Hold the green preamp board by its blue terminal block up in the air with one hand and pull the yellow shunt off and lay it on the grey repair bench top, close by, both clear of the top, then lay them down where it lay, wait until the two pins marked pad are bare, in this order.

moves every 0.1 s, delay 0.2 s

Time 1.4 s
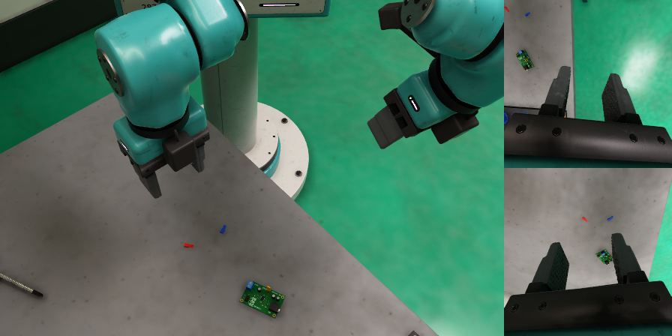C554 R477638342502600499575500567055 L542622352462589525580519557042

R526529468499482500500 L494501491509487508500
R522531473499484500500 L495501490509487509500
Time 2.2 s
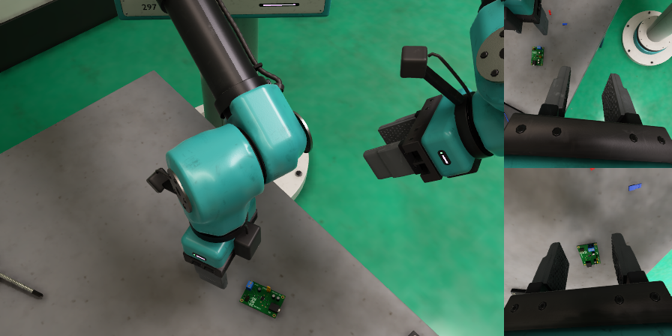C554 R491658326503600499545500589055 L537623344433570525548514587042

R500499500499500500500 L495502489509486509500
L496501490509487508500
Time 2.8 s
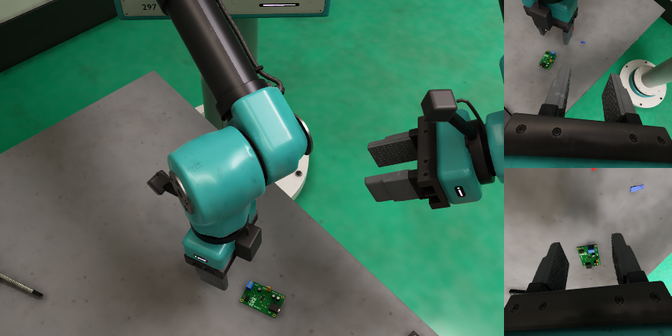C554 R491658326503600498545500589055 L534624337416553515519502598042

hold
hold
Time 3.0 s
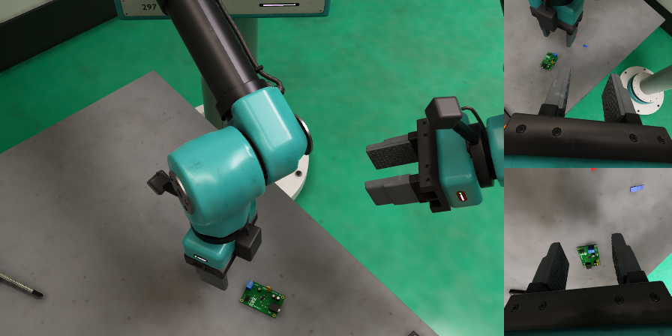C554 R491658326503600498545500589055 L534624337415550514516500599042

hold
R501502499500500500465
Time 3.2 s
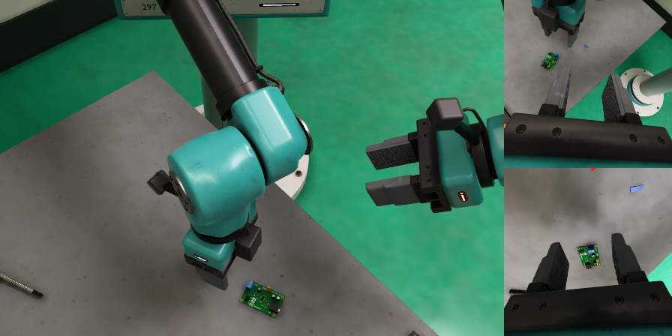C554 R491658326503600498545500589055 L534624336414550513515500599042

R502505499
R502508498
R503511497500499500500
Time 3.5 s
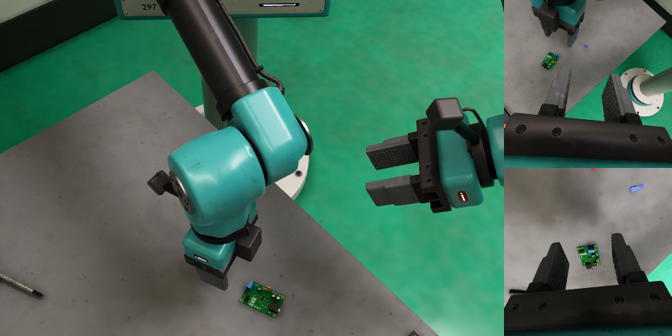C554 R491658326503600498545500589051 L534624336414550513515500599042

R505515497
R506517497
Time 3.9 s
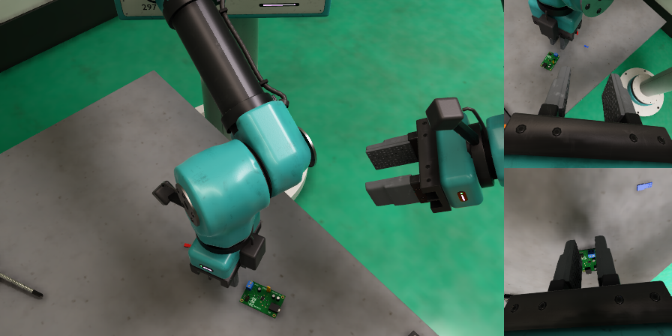C554 R493663325503600498544500590020 L534624336415550513515500599042

R504509498
R502506498
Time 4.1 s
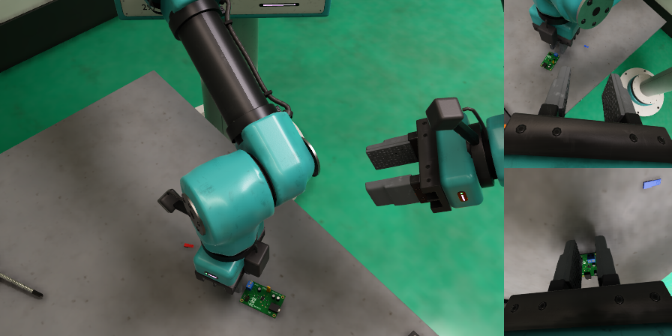C554 R494667324503600499544500590020 L534624336415550513515500599042

R501502499
hold
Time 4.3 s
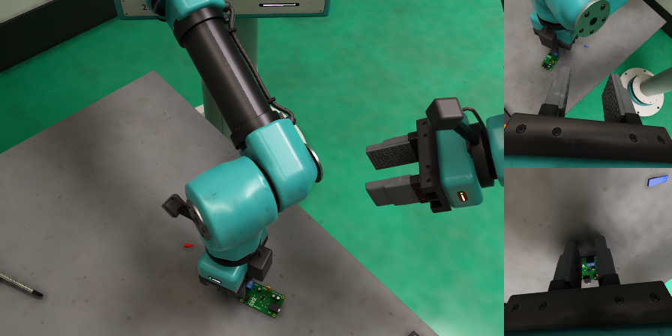C554 R495669323503600498544500590020 L534624336415550513515500599042

R501500500500500500480
hold
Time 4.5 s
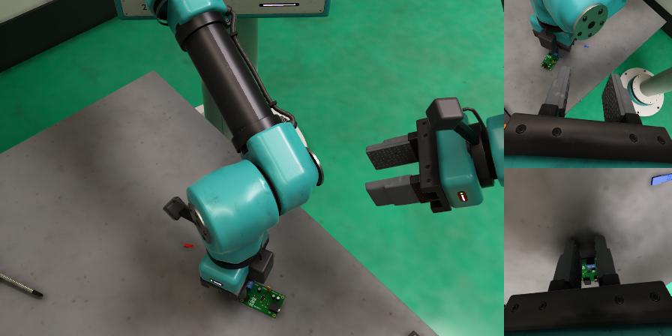C554 R495669323503600498544500590020 L534624336415550513515500599042

R500500500
hold
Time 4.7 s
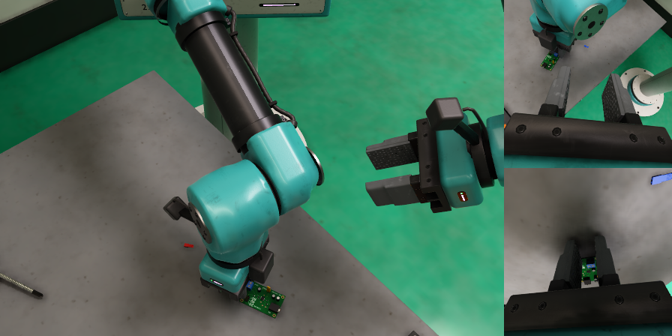C554 R495669323503600498544500590017 L534624336415550513515500599042

hold
hold
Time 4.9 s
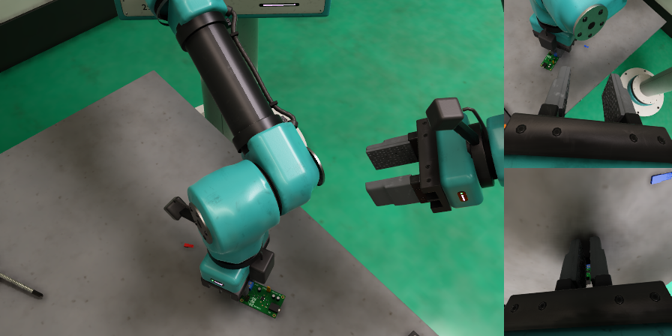C554 R495669323503600498544500590009 L534624336415550513515500599042

R499494500 L493500500
R497487501500499499500 L485501499
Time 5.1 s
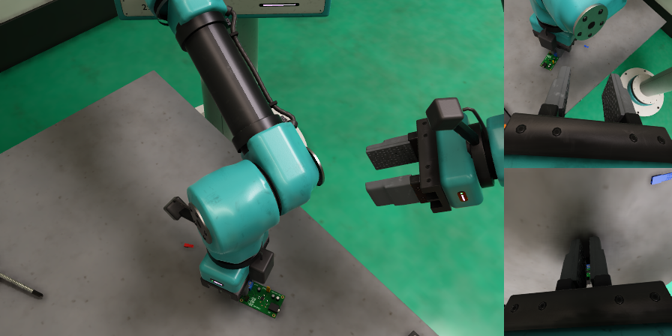C554 R495669323503600498544500590009 L534624336415550513515500599042

R491478502499499498500 L474501498
R483473504499498496500 L465502497
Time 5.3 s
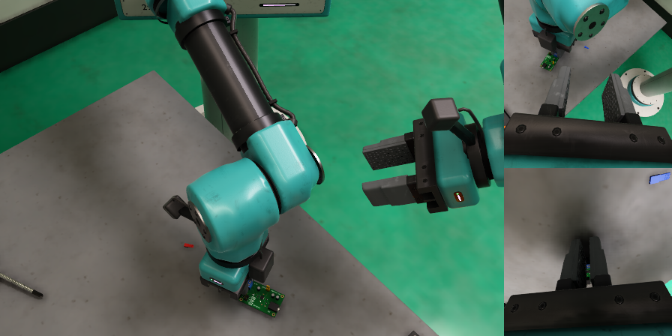C554 R495668323503600498544500590009 L532624336414550513515500599042

R473472507497495491500 L454502497
R465477510496492486500 L450503497
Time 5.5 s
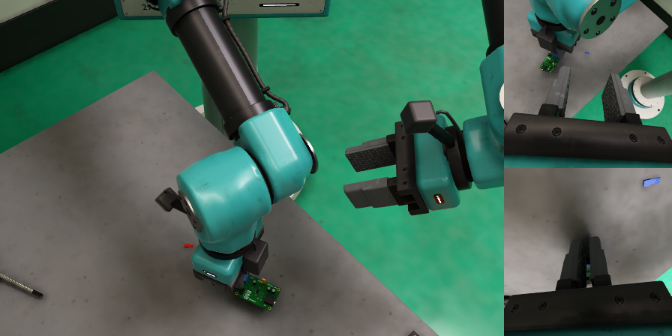C554 R493663324505600498543500590009 L525624336414550513515500599042

R459481511496491485500 L447503497
R458486511496491485500 L448504497
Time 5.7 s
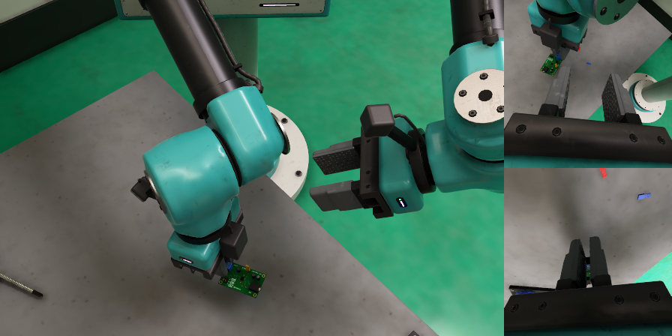C554 R486657326513599495539499592009 L515625335415550513515500599042

R457490512496491484500 L448504498
R457492512496491484500 L448505498
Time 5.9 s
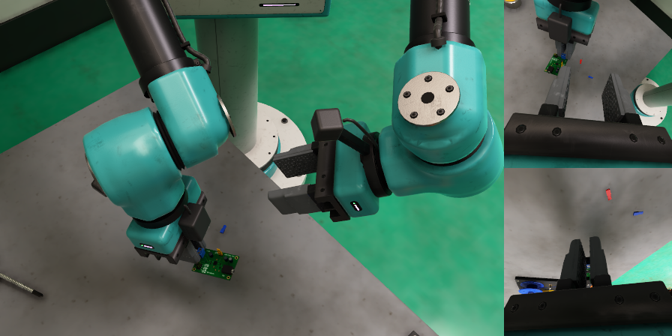C554 R477653328525597494532498595009 L503626334415550513515500599042

R461494511496492486500 L448506498
R466495509497493489500 L449506499
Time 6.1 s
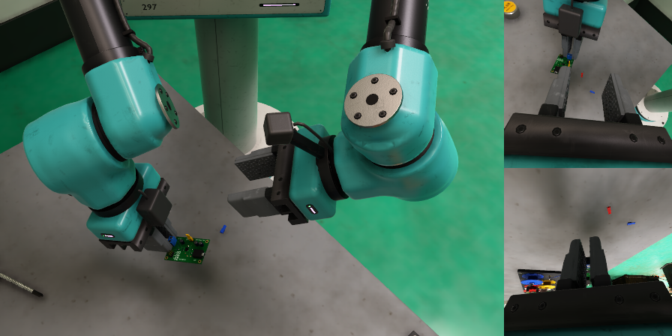C554 R467651331537593492525498597009 L492627334415550513515500599042

R475497507498495492500 L454508501
R485499505498497494500 L462508501
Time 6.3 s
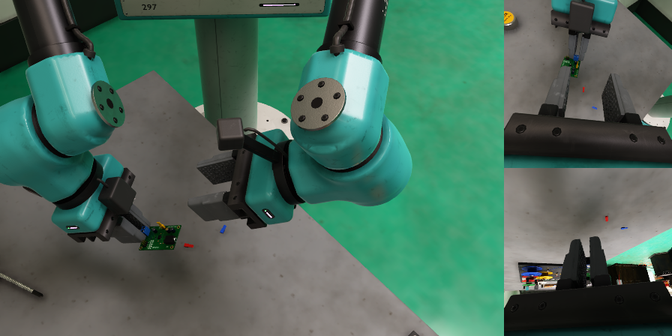C554 R459650333546588492519499598009 L481628334415550513515500599042

R493500502499498497500 L474506501
L483504502
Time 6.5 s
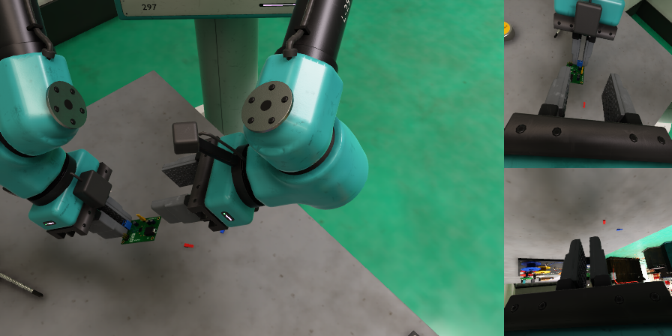C554 R455650334551586492516500599009 L471630334415550513515500599042

R500500500 L493503501
hold
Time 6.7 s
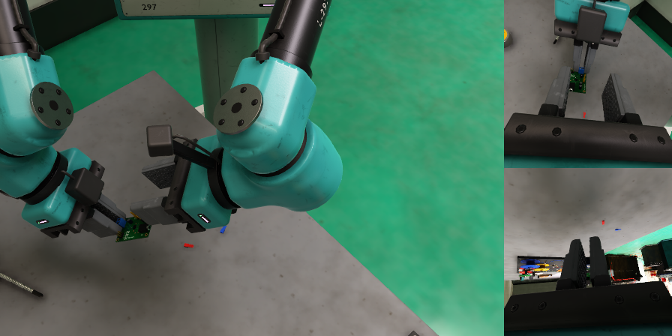C554 R453650334553585492515500599009 L465631334415550513515500599042

hold
hold
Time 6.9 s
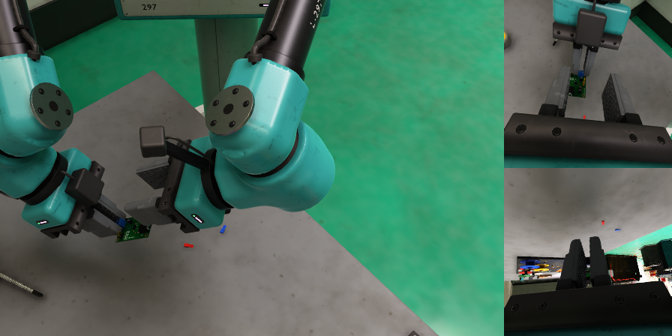C554 R453650335552585492515500599009 L465631335415550513515500599042

L499501500500501500474
L497503501
L494506501
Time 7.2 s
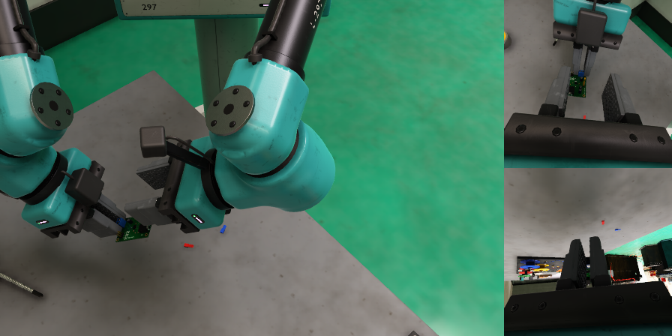C554 R453650335552585492515500599009 L465631335415550513515500599042

L492508501
L490511501
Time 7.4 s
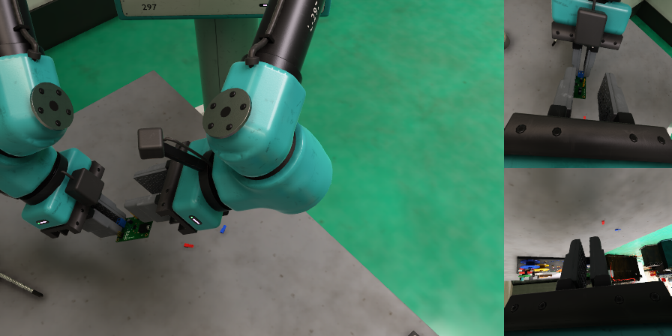C554 R453650335552585492515500599009 L464632335415550514516500599026

L489512502
L491512502
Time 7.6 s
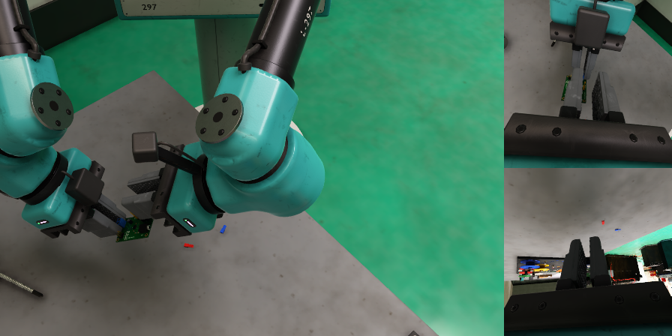C554 R453650335552585492515500599009 L462634335415550513516500599016

L493511501
L495508501
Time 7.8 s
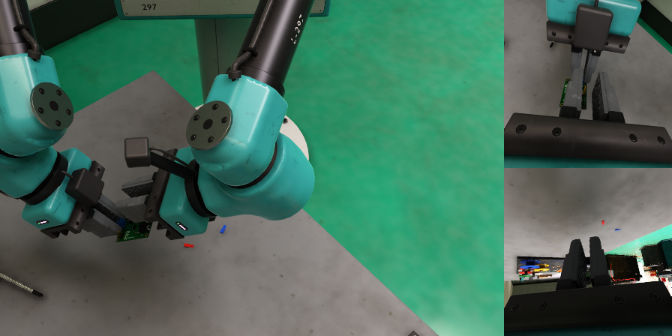C554 R453650335552585492515500599009 L459637336415550514516500599016

L497504501
L499502500
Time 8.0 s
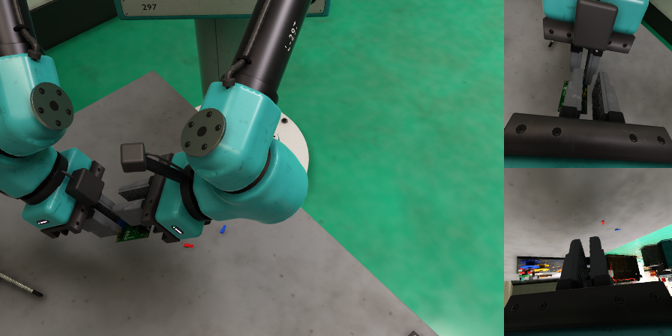C554 R453650334552585492515500599009 L458639336415550514516500599016

hold
L500500500500500500484
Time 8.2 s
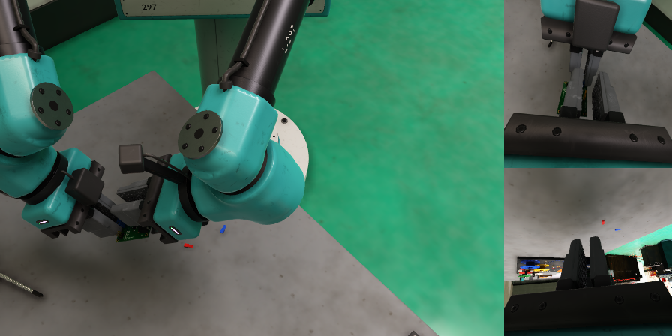C554 R453650334552585492515500599009 L458640336415550513515500599016

hold
hold
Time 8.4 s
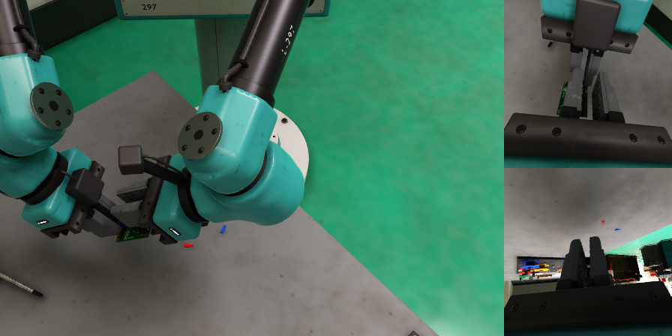C554 R453650335552585492515500599009 L457640336415550513515500599016

hold
hold
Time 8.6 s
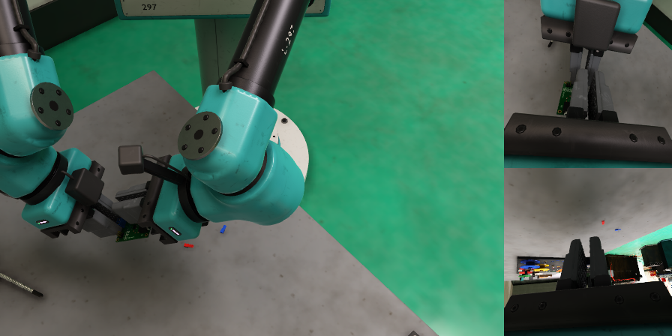C554 R453650335552585492515500599009 L458640336415550513515500599003

hold
hold
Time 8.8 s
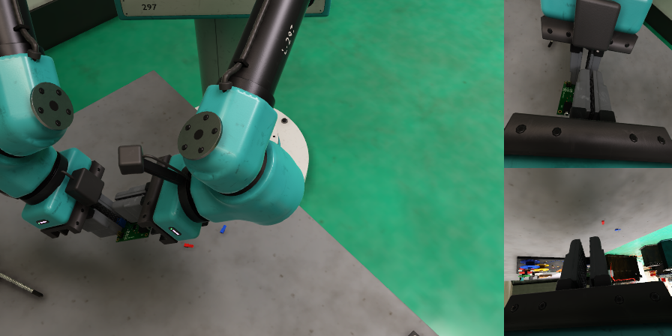C554 R453650335552585492515500599009 L457640336415550513515500599002

hold
L500499500
hold
L499498500
L499497500
L498497500
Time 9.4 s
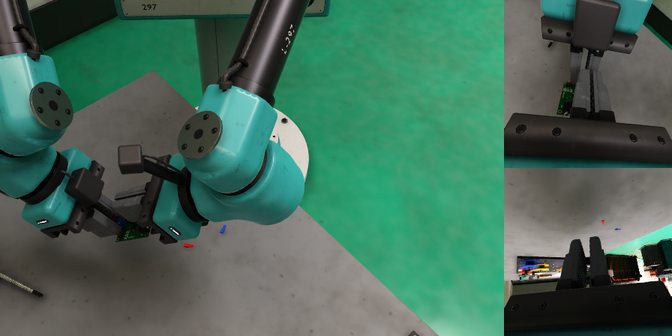C554 R453649335553585492515500599009 L457640336415550513515500599002

L498497500
L498496501
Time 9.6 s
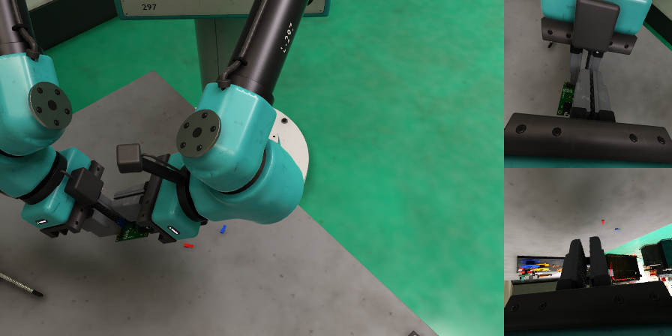C554 R453649334553585492515500599009 L457639336415550513515500599002

L498496501
hold
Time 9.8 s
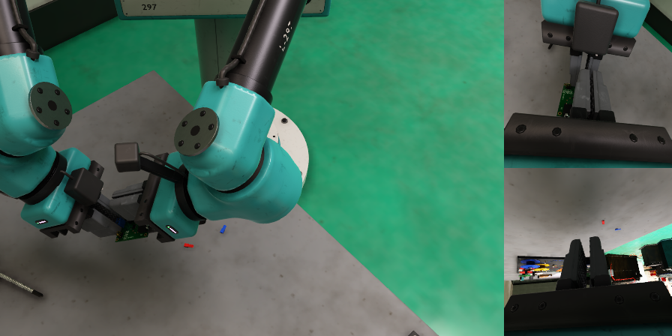C554 R453649334553585492515500599009 L457639336415550513516500599002

hold
hold
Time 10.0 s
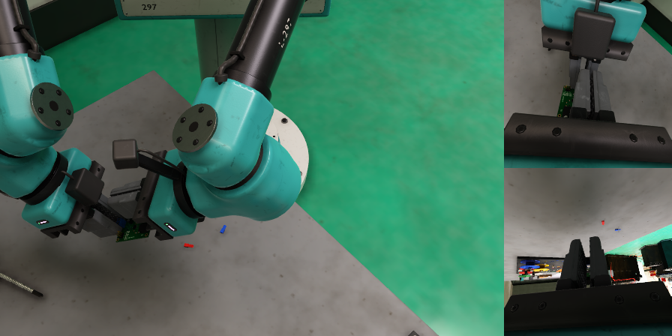C554 R453650335552585492515500599009 L456638336415550513515500599002

L505496499
L510493498
L517491497499500498500
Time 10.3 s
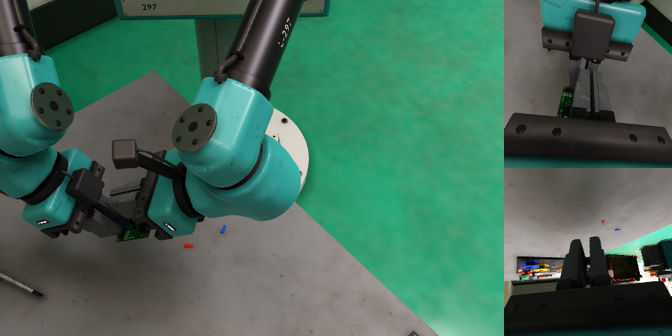C554 R453650335552585492515500599009 L456638336415550514516500599002

L523493496499500495500
L529497494499500490500
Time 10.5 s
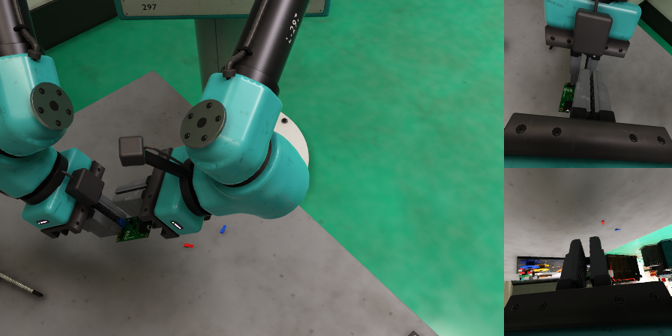C554 R453650334552585492515500599009 L459636335415551513516500599002

L532501493498500485500
L533505494497500482500
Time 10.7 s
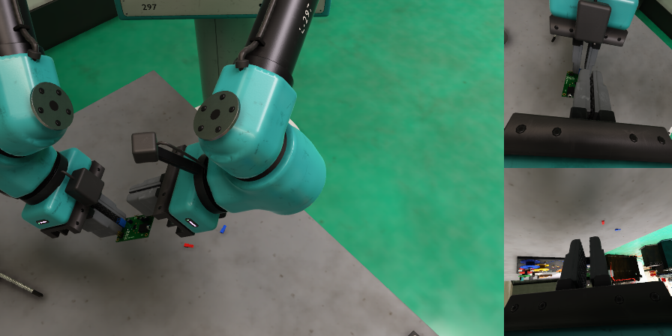C554 R453650334552585492515500599009 L465635334417555513515500599002

L534509494497500481500
L534513493497500481500
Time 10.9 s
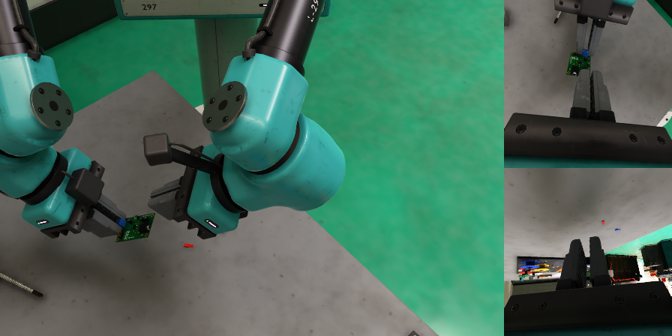C554 R453650335552585492515500599009 L472635333424564512515500599002

L534516493497500481500
L531519494497500481500
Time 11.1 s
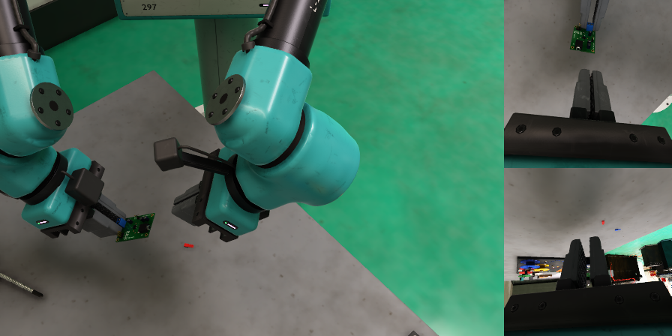C554 R453650335552585492515500599009 L480637331434575510515500599002

L530521494497500481500
L528524494497500481500
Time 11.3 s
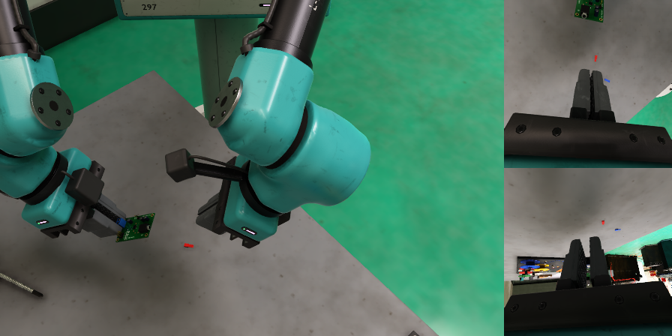C554 R453650335552585492515500599009 L487641330445583509515500599002

L525527495497500481500
L522529496497500481500
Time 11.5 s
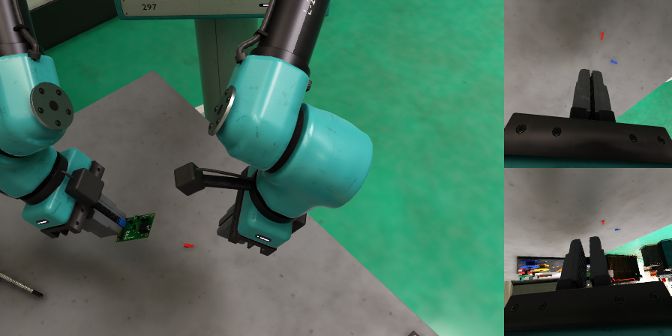C554 R453650335552585492515500599009 L494645329457590507515500599002

L519531496497500481500
L514533497497500481500
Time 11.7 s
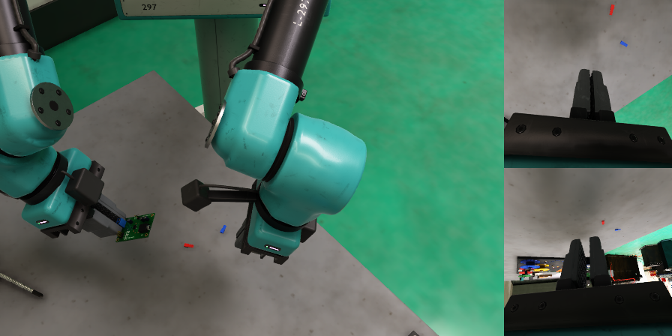C554 R453650335552585492515500599009 L499651328470595505515500599002

L510532498497500483500
L506528499497500487500
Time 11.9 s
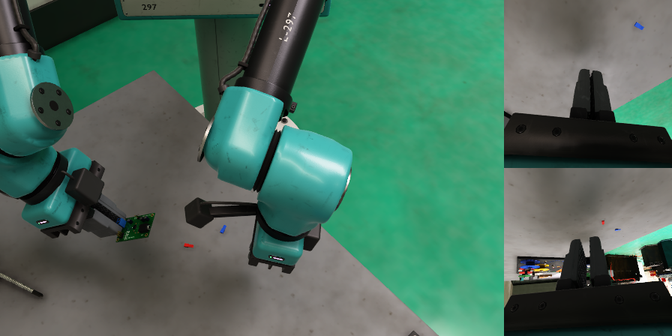C554 R453650334552585492515500599009 L503658327483598503515500599002

L503525500498501492500
L501519500
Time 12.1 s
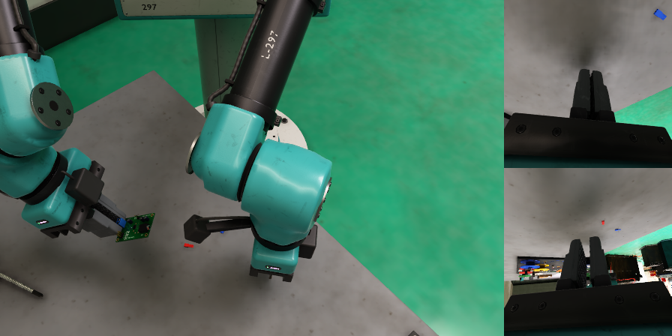C554 R453650334552585492515500599009 L505664326495600501515500599002

L500514500500500499500
L500507500
